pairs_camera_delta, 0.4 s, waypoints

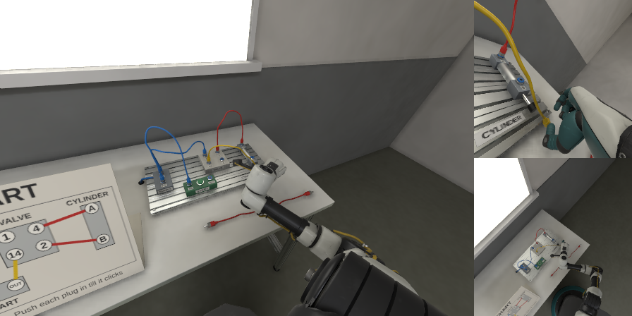R 134 69 753, 9 48 87, 55 -75 36, 16, tips 17 25 106, 17 69 108, 7 43 74, -10 40 66, -21 39 60. Base. Head -41 36. Camera 565, 7 -76 -65

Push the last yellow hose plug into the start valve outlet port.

position x=-4 y=+15 z=+14 rotation rx=+0.0 ry=+0.0 rz=-0.1 grip=-10 thumb thumb_x=+1 thumb_y=+7 thumb_z=-3 index index_x=+1 index_y=-10 index_z=-3 middle middle_x=+0 middle_y=+0 middle_z=-1 ring ring_x=+0 ring_y=+0 ring_z=-1 little little_x=+0 little_y=+0 little_z=-1 | base forward=+0 left=+0 turn_left=+0.0
